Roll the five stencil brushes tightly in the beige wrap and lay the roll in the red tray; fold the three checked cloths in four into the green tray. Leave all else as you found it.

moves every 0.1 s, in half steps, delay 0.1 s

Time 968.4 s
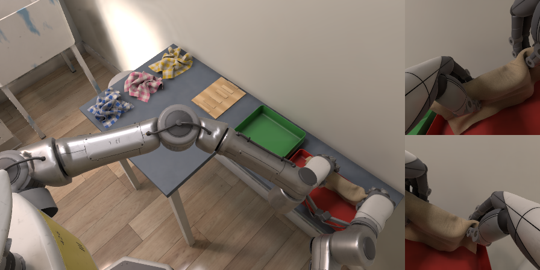C556 R606723335528585545568449554000t518548632i524564636m507563635r489557632e533702221 L585728358546585526444551435018t516467634i525433636m506434635r489433632e475658359

R489504494t501515494 L489502494
R489502494t501515494 L489500494
R489502494t501515493 L489500494
R489502494499498502500t501515493 L489500494497500501500
R490502492t501515493 L489500494
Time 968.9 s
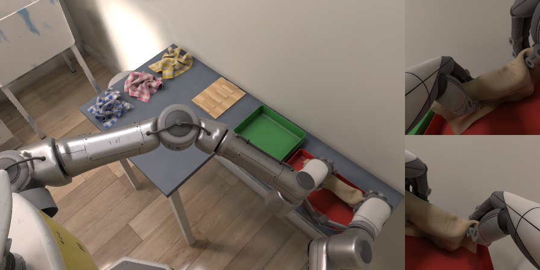C556 R604725333527585545568450554000t518548632i524564636m507563635r489557632e532703219 L583729356546585526444550434018t516467634i525433636m506434635r489433632e474658360

R490502492t501515494 L489500494
R490502492497500501500t501515494 L490502492499502502500
R491502495t501515494 L490502492
R491502495497500503500t501515493 L489502494497500503500
R489504494t501515493 L491502495497500503500
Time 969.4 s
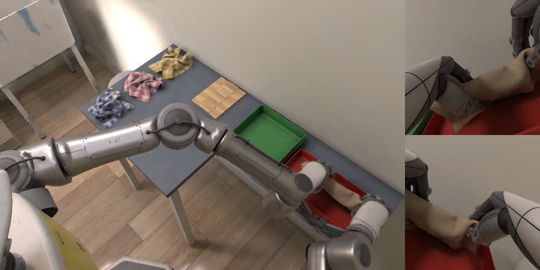C556 R603726332526586544568451555000t518548632i524564636m507563635r489557632e532703217 L581730354545586525442549435018t516468634i525433636m506434635r489433632e474658361

R491502495497500503500t501515493 L491502495497500503500
R491506495497498503500t501515494 L489502494497502503500
R491504495497498503500t501515494 L491502495495502502500
R491504495497500503500t501515494 L491502495
R493502495497500503500t501515493 L491502495497500503500
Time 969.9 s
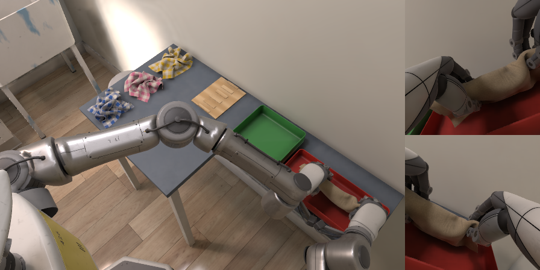C556 R601728330523588542569455557000t518548632i524564636m507563635r489557632e532702215 L580732353543588521441545433018t516468634i525433636m506434635r489433632e474658362

R493500497t501515493
Rt501515493 L496498499
Rt501515494
Rt501515494
Rt501515494
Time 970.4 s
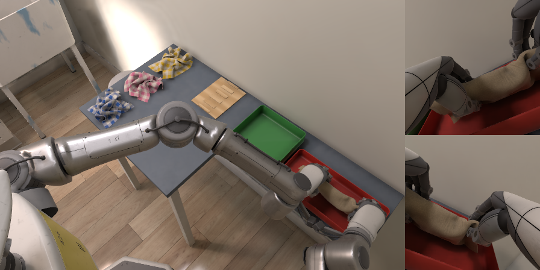C556 R600729329522589541569456557000t518548632i524564636m507563635r489557632e532701214 L579732352541589520440543433018t516468634i525433636m506434635r489433632e474658362

Rt501515493
R498498499499500502500t501515493 L496498500
R496500499497500501500t501515493 L496498500497500501500
R496500499497500503500t501515493 L496498500497502503500
R494502498496498505500t501515494 L494500498496502505500
R496502499494498504500t501515494 L494502498494502504500
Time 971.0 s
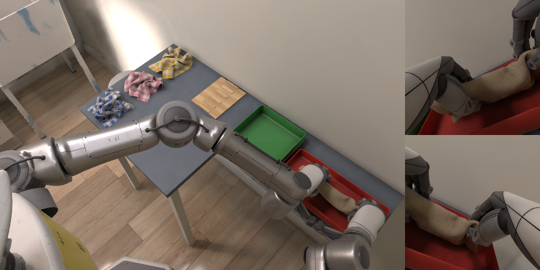C556 R600729329520590540570459558000t518548632i524564636m507563635r489557632e533699214 L579733352540590519439542433018t516468634i525433636m506434635r489433632e473658362

R494502498493498506500t501515494 L494502498493500506500
R494504498493500506500t501515493 L494502498493502506500
R494506498493498508500t501515493 L493502497493502506500
R494506498493498508500t501515493 L494502498491502507500
R494502498493498506500t501515494 L494502498491502507500
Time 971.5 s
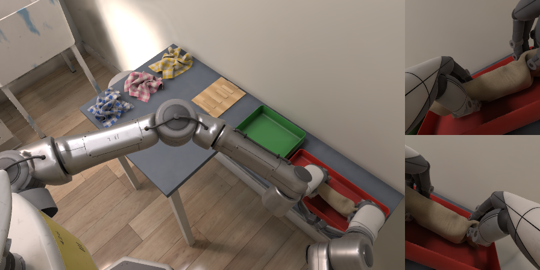C556 R599731328513593534572467561000t518548632i524564636m507563635r489557632e536695215 L578734351534593513436533431018t516468634i525433636m506434635r489433631e473658364

R493504497492498505500t501515494 L494502498493502506500
R494504498492498505500t501515494 L493502495493502506500
R496504499493500508500t501515493 L494504498493502506500
R495506496493500506500t501515493 L494504498493502506500
R494502498494498504500t501515493 L494502500493502506500
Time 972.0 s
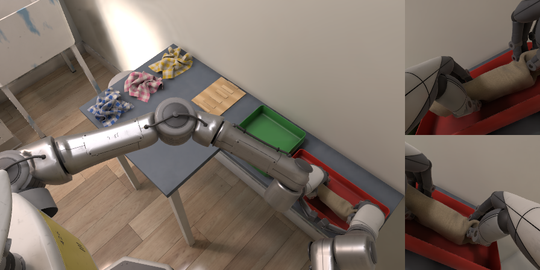C556 R598733327508595529573475564000t518548632i524564636m507563635r489557632e537691216 L577736350530595507433526430018t516467634i525433636m506434635r489433631e472659365

R496500499497498503500t501515493
R496498500497500503500t501515494 L496498500497500501500
Rt501515494 L496498499
Rt501515494
Rt501515493
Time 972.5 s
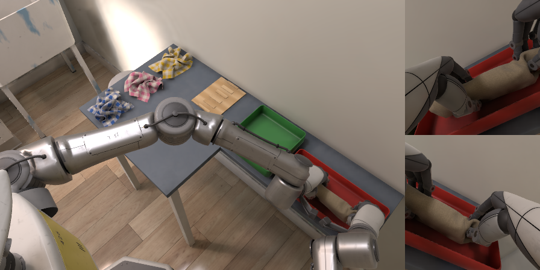C556 R598734327506596526573478565000t518548632i524564636m507563635r489557632e538690216 L576736350527596504432522430018t516467634i525433636m506434635r489433631e472659366

Rt501515493
Rt501515493m499493497
R497500501t501515493 L497498501499500502500t500498500i500501499m500499500
R497500501499500502500t501515494 Li500500499r500499500
R498502499497498503500t501515494 L497498501499500504500t500502500i500496499m500495500r500495500
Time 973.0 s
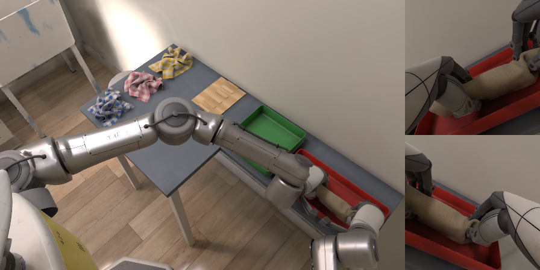C556 R598734327505596526573478565000t518548632i524564636m506562635r489557632e538690217 L576736350526596504432521430018t516468634i525433636m506433635r489433631e472659365

Rt501515494 Lt500499500i499499500m500498500r500498500
R497500501497500501500t501515493 L497496501497500501500t499503500i499496500m500496500r500496500
R497502501497500503500t501515493 L497498501497502501500i499499500m500499500r500499500
Rt501515493 L499498502497502503500t499506499i500496499m500496500r500496500
R499500502497500501500t501515493 L497498501497500503500t500501499i501500500m500499500r500499500
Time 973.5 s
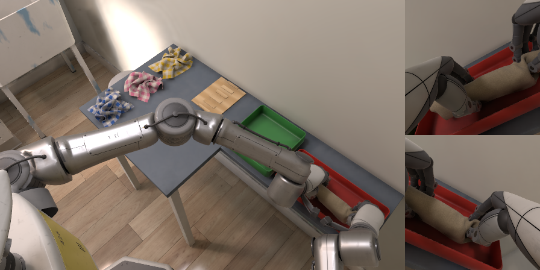C556 R598735327503597524573482566000t518548632i524564636m506562635r489557632e539688218 L577737350524597502431519430026t515471635i524428635m506429635r489428632e472660365

R497502501497500503500t501515494 L497496501497500503500t500503499i500497500m500496500r500497500
R497502501t501515494 Lt500501500r500498500
R497500501497500501500t501515493 L497498501497500501500t499505500i500495500m500494500r500494500
R497500501497500503500t501516493 L497498501497502503500t500503500i500498500m500498500r500498500
Rt501515493e507486511 L497498501497502503500t499505500i500496500m500496500r500495500
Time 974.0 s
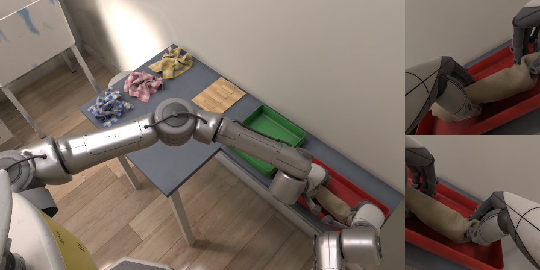C556 R598736327501598522573485567000t518548632i524564636m506562635r489557632e539687219 L577737350522598500431515430037t514476634i525423635m506423635r489423632e472660365

R498500499497498501500t501515493 L497498501497500503500t500501500i500499500m500499500r500498500
R498498499497498503500t501515493 L497498501t499503500i500496500m500495500r500495500
Rt501515493 L497498501497500501500t500501500i500499500m500498500r500499500
R497496501497500503500t501516494 L497498501497502501500t499504500i500496500m500496500r500496500
R497498501t501516494 L497498501497502503500t499505500i500495500m500496500r500495500
